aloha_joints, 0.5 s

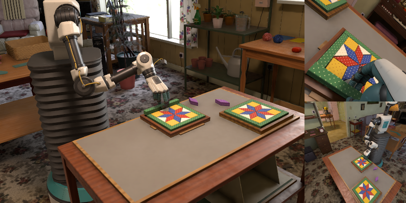R joints 5 25 108 -9 -95 67, 414 -440 59, 1 0 -100, 40 -92 0, 17, tips 15 32 124, 24 64 125, 6 64 125, -10 43 56, -22 42 51. Torso joints 321. Base. Camera 135 -1716 656, 16 90 -41, 98 -20 -5
[0.091, 0.443, 1.879, -0.156, -1.657, 1.169, 0.18, 0.015, 0.032, 0.124, 0.024, 0.064, 0.125, 0.006, 0.064, 0.125, -0.010, 0.043, 0.056, -0.022, 0.042, 0.051, 0.321, 0.000, 0.000, 0.000]

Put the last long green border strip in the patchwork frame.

[0.090, 0.448, 1.864, -0.151, -1.642, 1.174, 0.03, 0.015, 0.040, 0.122, 0.023, 0.059, 0.124, 0.006, 0.059, 0.124, -0.010, 0.043, 0.055, -0.022, 0.042, 0.051, 0.321, 0.000, 0.000, 0.000]
